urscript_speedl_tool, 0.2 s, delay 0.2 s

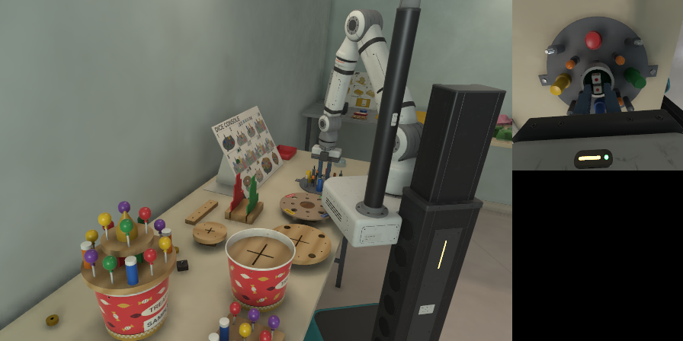R 302 590 1378, 0 100 0, 92 0 -40, 21. Base. Camera 642, 1 39 92, 100 -4 0

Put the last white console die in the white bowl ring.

speedl(in_tool([0.088, 0.002, -0.109, 0.00, 0.00, 0.00]), a=5)
rq_move(207)
set_base([0.000, 0.000, 0.00])
